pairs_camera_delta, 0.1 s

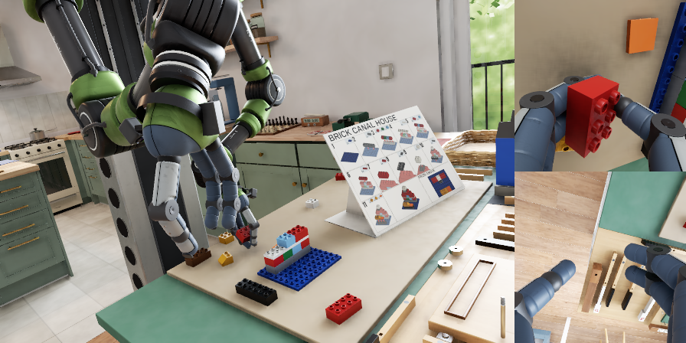R -57 61 404, 17 95 25, 41 -30 86, 45, tips 0 -32 145, 12 30 146, -12 31 146. L -16 185 987, 40 92 -2, 57 -27 -78, 0, tips 0 7 144, 12 -4 146, -12 -5 145. Base. Camera 467, -17 -95 -25

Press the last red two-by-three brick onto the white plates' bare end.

R: position x=+0 y=+0 z=+0 rotation rx=+0.1 ry=+0.0 rz=-0.1 thumb thumb_x=+0 thumb_y=+0 thumb_z=-1 middle middle_x=+0 middle_y=+0 middle_z=+0 | L: position x=+0 y=+13 z=+5 rotation rx=+0.2 ry=-0.1 rz=+0.2 grip=+1 thumb thumb_x=+0 thumb_y=-1 thumb_z=+0 index index_x=+0 index_y=+1 index_z=+0 middle middle_x=+0 middle_y=+1 middle_z=-1 | base forward=+0 left=+0 turn_left=+0.0
